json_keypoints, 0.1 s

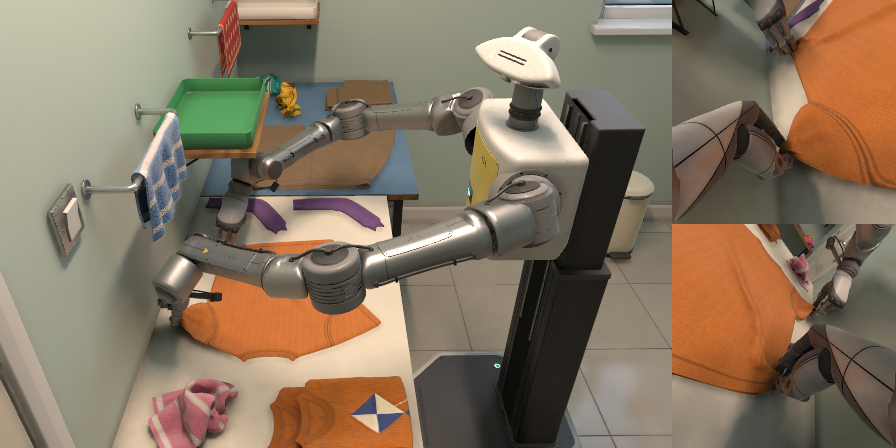R 748 -136 28, 27 -5 -96, 17 99 0, 0, tips 18 45 132, 25 61 135, 6 61 135, -11 57 131. L 834 155 31, 26 6 -96, -22 98 0, 0, tips 17 -43 132, 18 -60 133, 7 -48 68, -11 -46 60. Base. Camera 453 1150 984, 0 -82 -57, -100 0 -1
{"right": {"points": [715.7, -130.1, 143.8, 746.6, -146.1, 28.5, 750.0, -126.4, 28.5], "thumb": [17.8, 45.3, 132.5], "index": [24.6, 61.3, 134.5], "middle": [6.2, 61.1, 134.6], "ring": [-11.4, 57.2, 131.1]}, "left": {"points": [803.5, 148.1, 146.6, 832.1, 164.7, 30.8, 836.4, 145.1, 30.8], "thumb": [17.5, -43.2, 132.3], "index": [18.2, -59.7, 133.4], "middle": [7.2, -48.4, 68.1], "ring": [-10.8, -46.3, 60.0]}, "base": [0.0, 0.0, 0.000]}

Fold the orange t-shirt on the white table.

{"right": {"points": [717.4, -130.9, 143.3, 747.2, -146.9, 27.8, 750.6, -126.7, 27.6], "thumb": [18.9, 56.5, 128.5], "index": [23.4, 53.5, 131.6], "middle": [6.0, 56.7, 132.7], "ring": [-11.4, 57.8, 131.1]}, "left": {"points": [803.9, 148.1, 146.5, 832.4, 164.7, 30.7, 836.8, 145.2, 30.7], "thumb": [17.5, -51.2, 129.3], "index": [19.3, -51.9, 130.4], "middle": [7.2, -48.5, 68.0], "ring": [-10.7, -45.5, 60.7]}}
